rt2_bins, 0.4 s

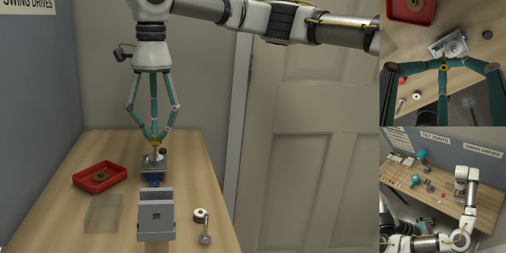R 566 -14 113, -3 0 -100, -35 -94 1, 9, tips 0 -8 199, 10 6 199, -11 6 200. Base. Camera 174 432 361, 52 -78 -36, -82 -56 3

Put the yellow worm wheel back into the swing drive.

0 128 128 105 128 128 128 255 128 128 128 128 128 128 128 128 128 128 128 128
